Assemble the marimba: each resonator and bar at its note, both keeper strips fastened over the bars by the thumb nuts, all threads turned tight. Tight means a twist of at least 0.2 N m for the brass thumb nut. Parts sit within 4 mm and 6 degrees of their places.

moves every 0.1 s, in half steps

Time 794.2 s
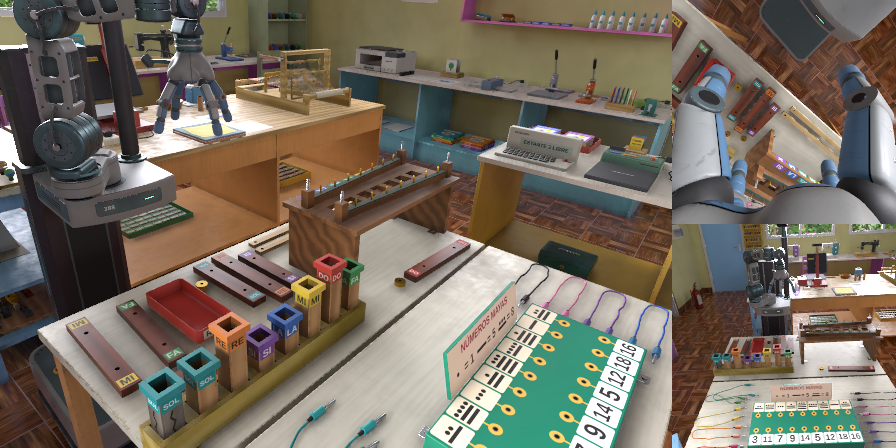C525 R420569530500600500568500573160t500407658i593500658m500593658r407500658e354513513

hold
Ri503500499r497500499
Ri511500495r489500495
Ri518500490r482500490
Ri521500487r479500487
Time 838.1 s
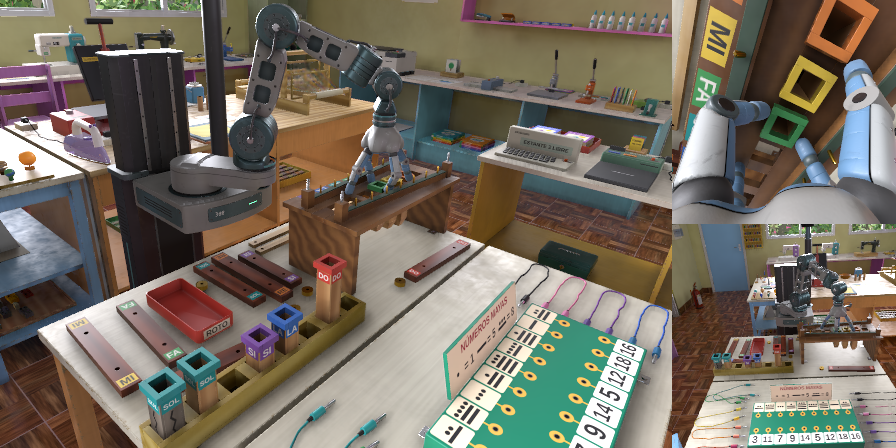C525 R537609546502600502552500415053t500463657i600500655m500536657r402500656e469515544

Rt500499500i514500491m500502500r485500491
Ri518500488r484500490
Rt500499500i516500488r486500490
Ri511500491m500501500r488500491
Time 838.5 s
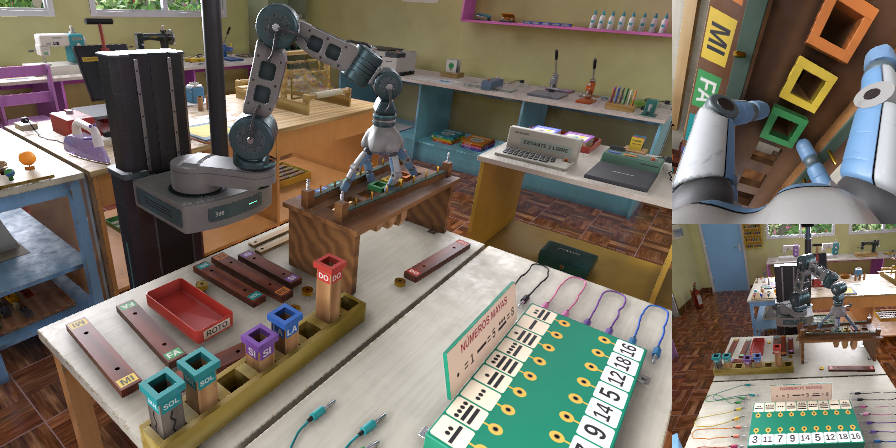C525 R537609546502600502552500415056t500462657i618500643m500537657r385500645e469515544

Ri507500494r491500493
hold
R499492497t500498500m500502500r496500496
R495460490i501500499
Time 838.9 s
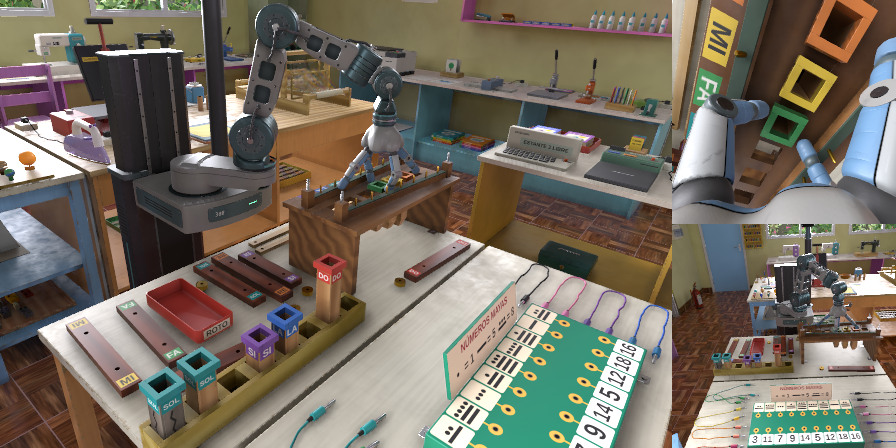C525 R536608546502600502552500415058t500461657i624500638m500539657r378500639e469515544

R487430475r498500498e464494482
R472422450r499500500
R462436425r500500501
R454458408r499500500
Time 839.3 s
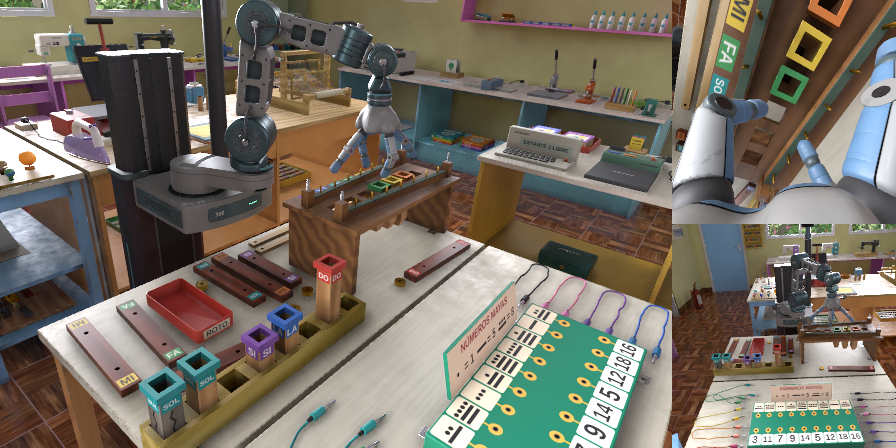C525 R531594534503600502552500415060t500460657i624500638m500540657r376500638e460513539

R448476402499502502500
R444486397
R446486398
R446486398
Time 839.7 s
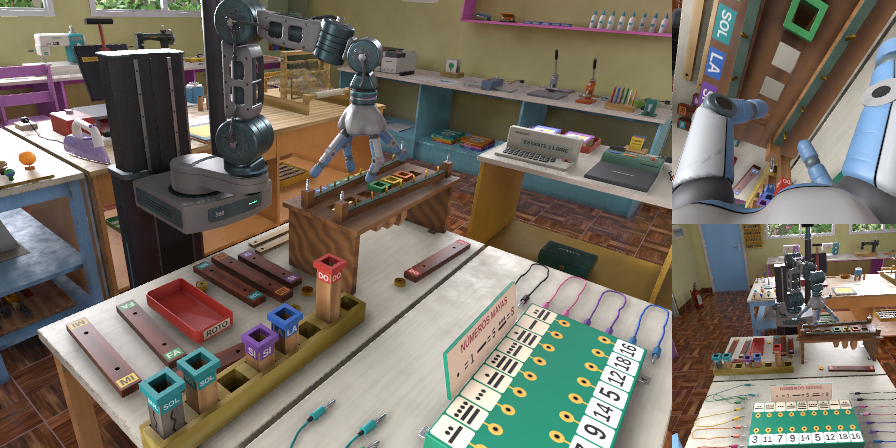C525 R519590512503600501551500414060t500460657i624500638m500540657r376500638e450513533

R446488398
R447494396
R447502396
R446510398499502502500
